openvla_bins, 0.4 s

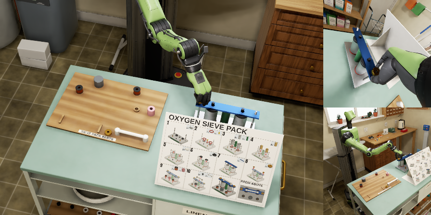R 157 -33 1771, -4 63 78, 50 69 -53, 20, tips 17 23 125, 15 71 126, 7 45 70, -10 42 62. Base. Camera 1500, 4 -63 -78

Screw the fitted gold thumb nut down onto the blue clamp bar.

128 128 128 128 128 128 17 116 136 128 140 120 128 128 128 128 128 128 128 128 128 128
